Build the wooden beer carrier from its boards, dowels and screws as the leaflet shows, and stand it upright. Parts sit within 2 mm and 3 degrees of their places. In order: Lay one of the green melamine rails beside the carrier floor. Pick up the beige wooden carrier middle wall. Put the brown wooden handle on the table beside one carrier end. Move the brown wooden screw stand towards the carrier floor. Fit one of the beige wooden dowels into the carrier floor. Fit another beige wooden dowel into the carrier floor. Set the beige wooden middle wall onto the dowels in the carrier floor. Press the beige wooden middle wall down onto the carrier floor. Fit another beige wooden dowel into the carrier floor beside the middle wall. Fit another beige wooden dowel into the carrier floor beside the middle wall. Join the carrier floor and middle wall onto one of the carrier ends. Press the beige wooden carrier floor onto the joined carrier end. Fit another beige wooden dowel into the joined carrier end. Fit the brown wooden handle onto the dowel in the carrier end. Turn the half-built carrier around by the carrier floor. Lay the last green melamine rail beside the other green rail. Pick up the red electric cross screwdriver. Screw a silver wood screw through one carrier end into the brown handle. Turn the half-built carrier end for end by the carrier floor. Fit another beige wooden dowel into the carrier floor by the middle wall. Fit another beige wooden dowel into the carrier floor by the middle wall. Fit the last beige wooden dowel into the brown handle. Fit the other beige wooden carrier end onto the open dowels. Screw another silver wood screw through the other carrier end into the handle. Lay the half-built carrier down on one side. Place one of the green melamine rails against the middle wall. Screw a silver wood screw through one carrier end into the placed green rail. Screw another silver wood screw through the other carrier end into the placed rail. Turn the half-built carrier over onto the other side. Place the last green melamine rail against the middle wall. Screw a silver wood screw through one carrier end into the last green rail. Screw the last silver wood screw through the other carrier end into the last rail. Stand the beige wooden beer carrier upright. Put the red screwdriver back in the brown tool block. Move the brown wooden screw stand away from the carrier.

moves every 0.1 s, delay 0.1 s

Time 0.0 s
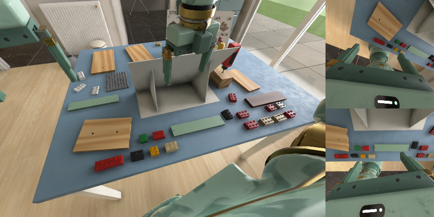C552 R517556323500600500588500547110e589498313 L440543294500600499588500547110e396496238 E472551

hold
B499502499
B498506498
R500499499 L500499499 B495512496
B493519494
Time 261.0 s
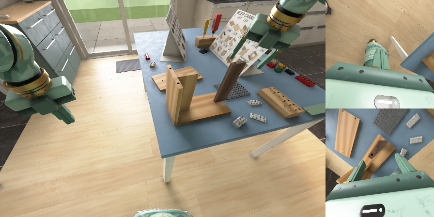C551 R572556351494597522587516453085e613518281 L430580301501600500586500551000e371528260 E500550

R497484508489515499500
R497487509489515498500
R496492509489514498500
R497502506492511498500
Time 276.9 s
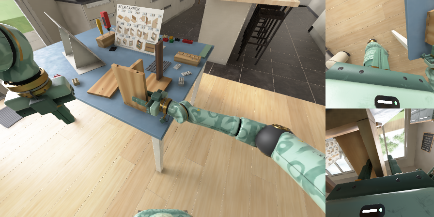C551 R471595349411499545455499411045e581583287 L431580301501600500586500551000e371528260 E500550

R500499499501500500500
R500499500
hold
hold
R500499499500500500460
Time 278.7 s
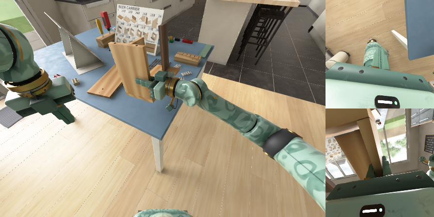C551 R478570346412511546453496412015e586583285 L430580301501600499586500551000e371528260 E500550

R519444489501498493500e520457515
R522446489500499492500e520454512
R528451486499499489500e523451508
R534458483498500487500e526450502
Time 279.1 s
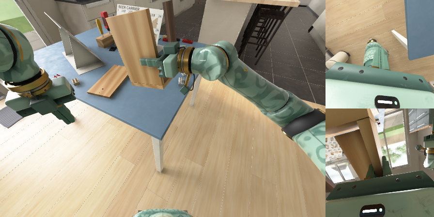C551 R488546341414526543454496411015e597561292 L430580301501600499586500551000e371528260 E500550

R539471481497500485500e528454495
R542482480496499484500e528460489
R544489480495499483500e526464486
R544491480495499483500e524468484
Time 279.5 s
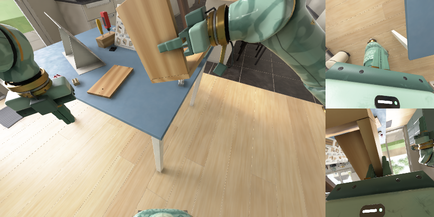C551 R504537333422549538454497411015e608544288 L430580301501600499586500551000e371528260 E500550

R544492480495500483500e521469483
R544493479494500483500
R543494480494500482500
R543493481494499482500
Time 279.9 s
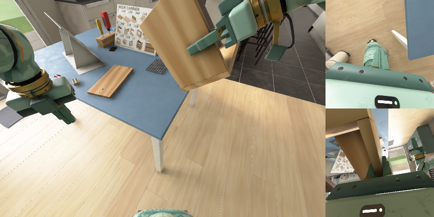C551 R520536325435569532454497411015e614535283 L430580301501600499586500551000e371528260 E500550

R543493481494499483500
R543493480494500483500
R543493480494500482500
R542494481494500482500
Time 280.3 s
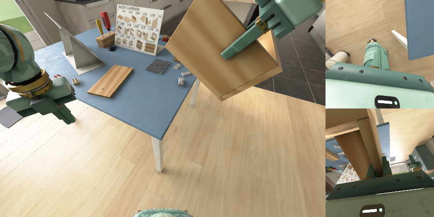C551 R538535316454586521455497411015e619525277 L430580301501600499586500551000e371528260 E500550

R542499481494500482500
R542507481494500482500
R539522483494500483500
R534536485495500485500
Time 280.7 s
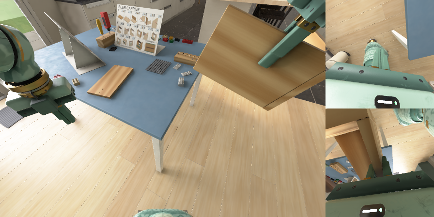C551 R556536308477597510455498411015e622518270 L430580301501600499586500551000e371528260 E500550

R527546488496500488500
R522547490497500490500
R516540492498500492500
R512528494500500493500
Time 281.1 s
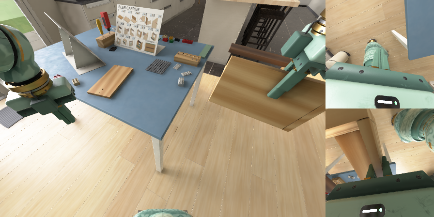C551 R568557302495600500455497411015e628525263 L430580301501600499586500551000e370528260 E500550

R506513497501500495500
R502502499
hold
hold
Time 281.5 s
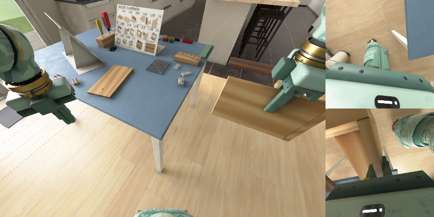C551 R571563301498600498455497411015e629527262 L430580301501600499586500551000e371528260 E500550

R500497500503500497500
R500497500504500497500
B502495508
B506486521
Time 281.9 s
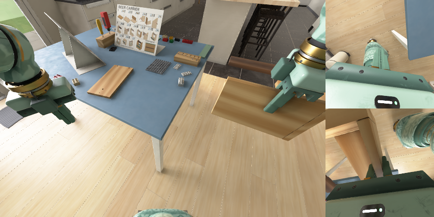C551 R571563301499600499455499411015e629526262 L430580301501600499586500551000e371528260 E500550

B511476536
B515468549
B518461561
B521456569
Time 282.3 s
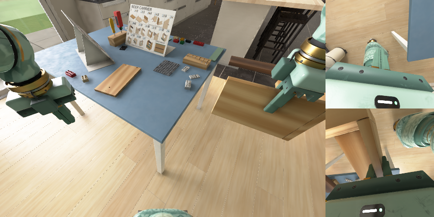C551 R571563301499600499454499411015e628526258 L430580301501600499586500551000e370528262 E500550

R501496500503500497500 B523453574
R501497500 B523453574
R500497500 B522454571
B520458566
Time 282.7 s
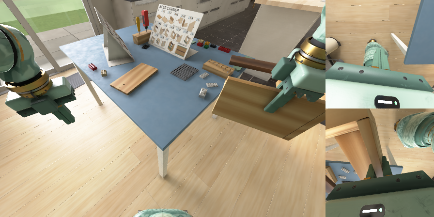C551 R571563301500600500454500411015e628526258 L430580301501600499586500551000e369528263 E500550

B517464556
B513471544
B508480530
B504490515
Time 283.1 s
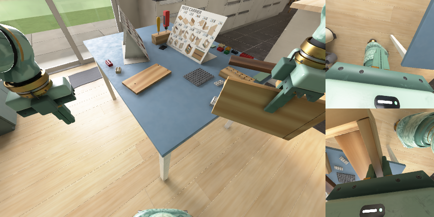C551 R571563301500600500455500411015e628526260 L430580301501600499586500551000e370528261 E500550

hold
hold
hold
hold
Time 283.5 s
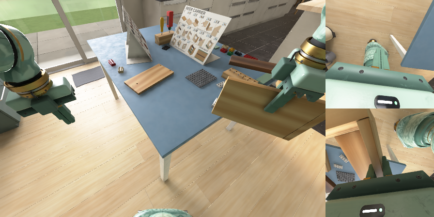C551 R571563301500600500454500411015e629526262 L430580301501600500586500551000e371528260 E500550

R492496501502504500500
R482495504503509503500
R474494507503513505500
R471493510503514506500
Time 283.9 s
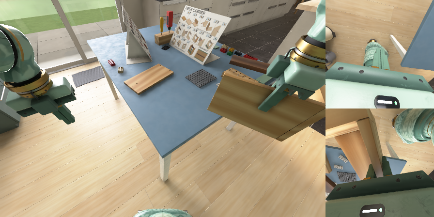C551 R564562303494600501444497417015e627527266 L430580301501600499586500551000e371528260 E500550

R470491511503515507500
R470490513503516508500
R471489513502516508500
R473488514501516507500
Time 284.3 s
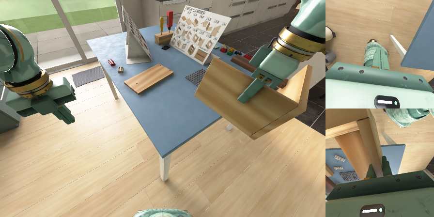C551 R553560308482598503429489431015e624529271 L430580301501600499586500551000e371528260 E500550

R474487515500516507500
R475486516499516508500
R477486516499515508500
R479485516498515508500
